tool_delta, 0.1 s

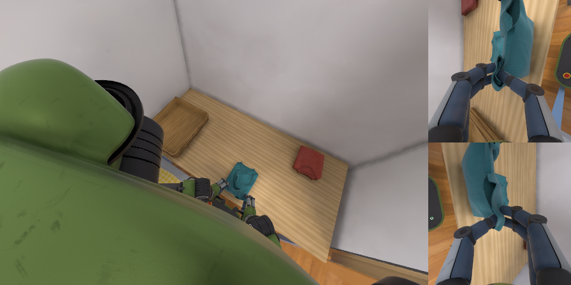R 173 836 84, 10 67 73, 37 -71 60, 0, tips 0 -4 141, 12 9 145, -12 9 144. L 61 836 154, 62 67 41, -38 71 -60, 0, tips 0 2 141, 12 -11 146, -12 -14 144. Base. Camera 1021, 0 89 46, 100 0 0

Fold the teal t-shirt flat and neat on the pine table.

R500500500500500500501t500513493i500486494m500490495 L500500500t500488492i500517493m500509496 B510500500
